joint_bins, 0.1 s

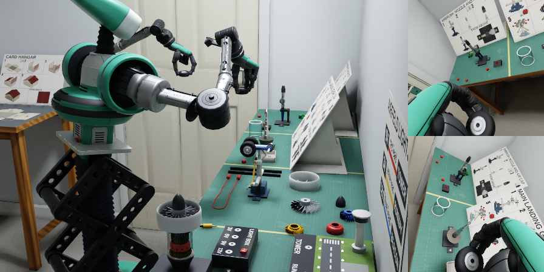R joints 70 61 -34 120 72 -93 32, 478 -223 265, -1 0 -100, 97 26 -1, 41, tips 15 17 125, 24 74 125, 6 73 125, -10 43 56, -22 42 51. L joints 89 68 -56 121 79 -83 35, 478 215 267, 0 -2 -100, -96 26 -1, 41, tips 14 -18 124, 24 -74 125, 6 -74 125, -10 -43 56, -22 -42 51. Torso joints 232. Base. Camera -533 -1644 617, 49 82 -29, 86 -52 -2

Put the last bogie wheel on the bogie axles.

128 128 128 128 128 128 128 69 128 128 128 128 128 128 128 128 128 128 128 128 128 128 128 128 128 128 128 128 128 128 70 128 128 128 128 128 128 128 128 128 128 128 128 128 128 128 128 128 128 128
